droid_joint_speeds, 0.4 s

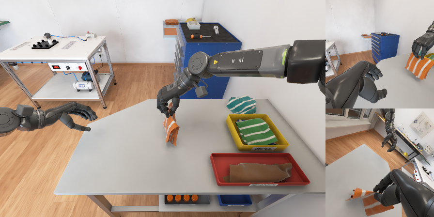R joints 115 21 -125 81 -29 45 119, 507 -17 172, 0 1 -100, 0 100 1, 0, tips 15 34 125, 25 46 124, 4 52 126, -13 47 122, -27 49 109. L joints 109 83 -120 112 125 -22 3, 458 272 171, 4 -65 -76, -98 14 -17, 35, tips 15 -22 125, 21 -72 125, 4 -72 125, -12 -73 122, -27 -75 109. Torso joints 278. Base. Head 0 40. Camera 103 2 574, 73 0 -68, 0 -100 0

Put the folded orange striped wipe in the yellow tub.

[-0.01, 0.24, -0.01, 0.01, -0.02, 0.14, -0.17, 1.00, 0.000, 0.000, 0.000, 0.000, 0.000, 0.000, 0.000, 0.000, 0.000, 0.000, 0.000, 0.000, 0.000, 0.000, 0.000, 0.00, 0.00, 0.00, 0.00, 0.00, 0.00, 0.00, 0.63, 0.000, 0.000, 0.000, 0.000, 0.000, 0.000, 0.000, 0.000, 0.000, 0.000, 0.000, 0.000, 0.000, 0.000, 0.000, 0.000, 0.000, 0.000, 0.000, 0.00, 0.00]
